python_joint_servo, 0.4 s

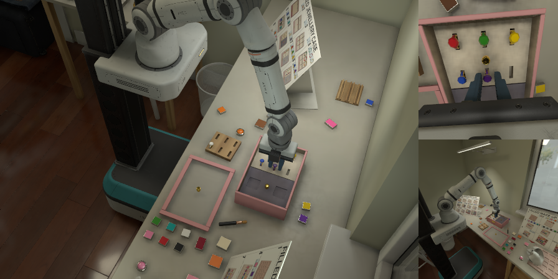R joints 19 51 104 2 23 -112, 562 -172 68, 3 0 -100, 100 1 3, 22. Torso joints 581. Base. Camera 677 -993 1279, -24 55 -80, 92 39 0
arm.servo_j([0.336, 0.892, 1.822, 0.036, 0.396, -1.947])
arm.gripper.move(0.022)
torso.move(0.581)
base.move(0.000, 0.000, 0.000)

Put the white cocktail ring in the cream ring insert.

arm.servo_j([0.356, 0.758, 1.990, 0.021, 0.368, -1.937])
arm.gripper.move(0.026)
